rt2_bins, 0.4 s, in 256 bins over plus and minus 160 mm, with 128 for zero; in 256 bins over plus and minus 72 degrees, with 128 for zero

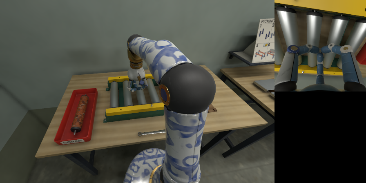R 476 79 124, -2 0 -100, 39 92 -1, 8, tips 0 -12 132, 10 6 132, -10 6 132. Base. Camera 21 140 555, 71 -10 -70, -14 -99 0

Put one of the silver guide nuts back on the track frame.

0 196 100 128 128 127 180 255 128 128 128 128 128 128 128 128 128 128 128 128
